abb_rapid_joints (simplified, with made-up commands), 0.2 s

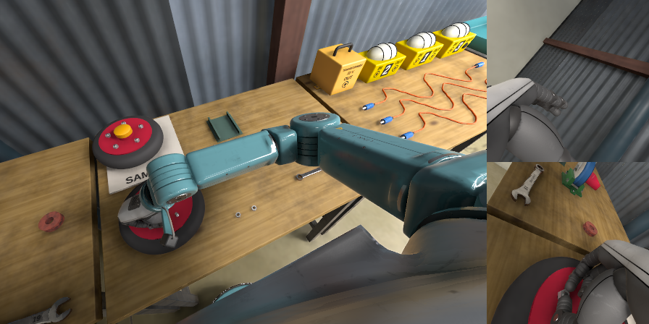R joints 66 12 -86 107 41 -65 33, 373 99 55, 0 -1 -100, 47 88 -1, 1, tips 18 35 106, 19 59 107, 6 43 72. L joints 32 99 21 133 34 -80 145, 434 438 631, 100 -9 2, -8 -96 -26, 96, tips 15 12 123, 21 -106 124, 4 -106 125. Torso joints 309. Base. Head -25 54. Camera 134 -31 535, 53 -25 -81, -42 -91 0
T_ROB_R: MoveAbsJ [66.4,12.4,-85.8,107.3,41.3,-64.8,33.2], v10, fine, tool0;
T_ROB_R: g_MoveTo 0.8;
T_ROB_R: Set_thumb [17.9,35.4,105.7];
T_ROB_R: Set_index [19.1,59.0,106.9];
T_ROB_R: Set_middle [6.1,43.4,72.2];
T_ROB_L: MoveAbsJ [31.6,98.5,21.2,133.0,34.0,-79.8,144.5], v10, fine, tool0;
T_ROB_L: g_MoveTo 96.0;
T_ROB_L: Set_thumb [15.1,11.9,123.1];
T_ROB_L: Set_index [21.2,-105.6,124.3];
T_ROB_L: Set_middle [4.1,-106.2,125.3];
Set_torso [309.0];
Set_base [0.0,0.0,0.0];
Set_head [-25.1,53.9];

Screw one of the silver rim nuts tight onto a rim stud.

T_ROB_R: MoveAbsJ [60.3,7.7,-84.3,110.1,23.8,-82.4,58.6], v150, fine, tool0;
T_ROB_R: g_MoveTo 0.0;
T_ROB_R: Set_thumb [19.7,51.3,96.7];
T_ROB_R: Set_index [21.5,44.0,97.9];
T_ROB_R: Set_middle [6.1,43.4,70.0];
T_ROB_L: MoveAbsJ [31.5,98.6,21.2,132.9,34.0,-79.8,144.6], v10, fine, tool0;
Set_base [0.0,-0.2,0.0];
